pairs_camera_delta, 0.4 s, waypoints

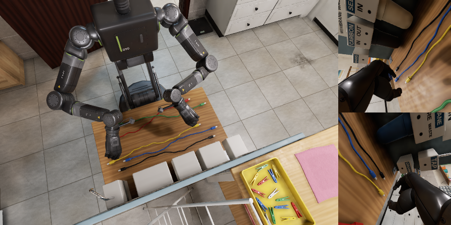R -300 216 935, -48 54 70, 42 83 -36, 19, tips 15 23 124, 16 71 126, 6 44 75, -10 40 66, -21 39 59. L 134 41 1017, 46 15 88, -41 -84 36, 20, tips 15 -22 125, 15 -71 125, 6 -44 75, -10 -40 66, -22 -39 59. Base. Camera 1048, 2 -38 -93

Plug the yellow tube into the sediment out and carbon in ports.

R: position x=+2 y=+24 z=+36 rotation rx=-0.2 ry=+0.0 rz=-0.1 grip=-1 thumb thumb_x=+0 thumb_y=+0 thumb_z=+0 index index_x=+0 index_y=+0 index_z=+0 middle middle_x=+0 middle_y=+0 middle_z=+0 ring ring_x=+0 ring_y=+0 ring_z=+1 little little_x=-1 little_y=+0 little_z=+0 | L: position x=+2 y=+23 z=+36 rotation rx=-0.1 ry=-0.1 rz=+0.2 thumb thumb_x=+0 thumb_y=-1 thumb_z=+0 index index_x=+0 index_y=+0 index_z=+0 middle middle_x=+0 middle_y=+0 middle_z=+0 ring ring_x=+0 ring_y=+0 ring_z=-1 little little_x=+0 little_y=+0 little_z=+0 | base forward=-1 left=-1 turn_left=+0.0
